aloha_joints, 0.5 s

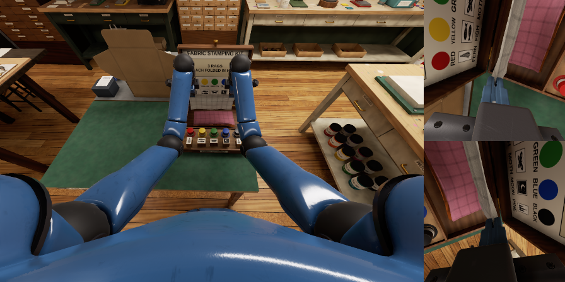R joints -11 46 82 -4 -107 -81, 712 -105 988, 37 0 -93, 93 0 37, 3. L joints -11 46 82 -4 -107 -80, 712 106 990, 37 0 -93, -93 -1 -37, 2. Torso joints 587. Base. Head 0 58. Camera 99 0 1498, 53 0 -85, 0 -100 0
[-0.196, 0.811, 1.434, -0.074, -1.869, -1.402, 0.03, -0.197, 0.809, 1.434, -0.073, -1.865, -1.406, 0.03, 0.587, 0.000, 0.000, 0.000, 0.001, 1.012]

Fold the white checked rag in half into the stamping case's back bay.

[-0.203, 0.867, 1.236, -0.076, -1.726, -1.385, 0.00, -0.169, 0.856, 1.253, -0.062, -1.730, -1.421, 0.01, 0.587, 0.000, 0.000, 0.000, 0.004, 1.012]
